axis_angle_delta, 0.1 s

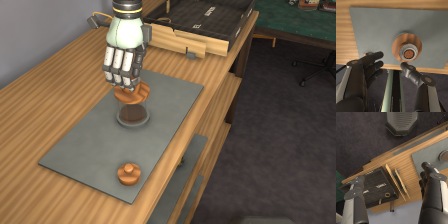R 450 -182 360, 0 0 -100, 0 100 0, 126, tips 0 -75 145, 23 74 147, 0 74 147, -23 74 147. L 473 269 181, -3 7 -100, 34 -94 -8, 39, tips 0 29 145, 23 -28 147, 0 -28 147, -23 -28 147. Base. Camera 6 613 576, 53 -54 -66, -70 -71 3

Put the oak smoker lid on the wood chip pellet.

right position: 0.0 0.1 0.0; rotation: -0.98 -0.18 0.01 0.1
left position: -3.7 3.5 -1.5; rotation: -0.95 0.31 0.03 0.7; gripper: 4.0; thumb: 0.0 0.0 0.0; index: 0.0 0.0 0.0; middle: 0.0 0.0 0.0; ring: 0.0 0.0 0.0
base: 0.0 0.0 0.0
